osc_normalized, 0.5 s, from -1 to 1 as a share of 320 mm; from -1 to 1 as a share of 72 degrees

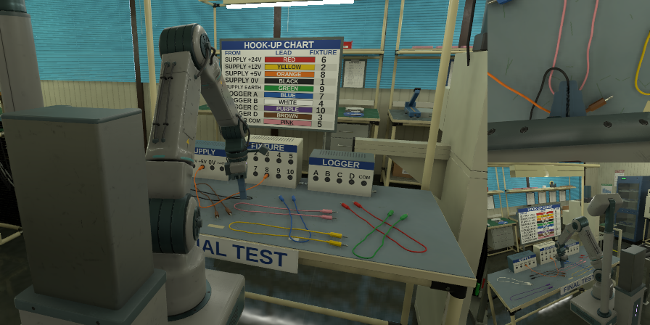R 533 -21 45, 4 -14 -99, -97 -23 0, 2. Base. Camera -499 -311 466, 93 26 -28, 27 -96 0

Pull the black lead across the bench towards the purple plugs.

[0.016, 0.009, 0.404, 0.091, 0.019, 0.053, 1.00, 0.000, 0.000, 0.000]
